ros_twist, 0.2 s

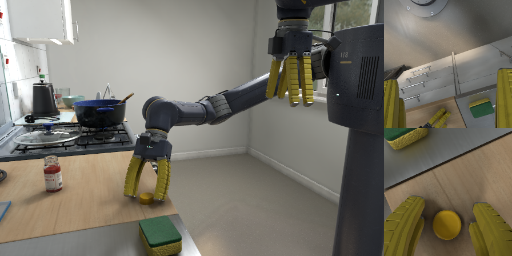R 751 16 919, 26 46 -85, 87 -49 0, 61. L 428 128 1172, 0 0 -100, 18 98 0, 110. Camera 814 691 1255, -26 -94 -22, -96 27 1

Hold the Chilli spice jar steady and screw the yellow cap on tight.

right_twist: {linear: {x: 0.000, y: 0.000, z: 0.000}, angular: {x: 0.00, y: 0.00, z: 0.00}}
right_gripper: {position: 0.060}
left_twist: {linear: {x: 0.000, y: 0.000, z: 0.000}, angular: {x: 0.00, y: 0.00, z: 0.00}}
left_gripper: {position: 0.110}
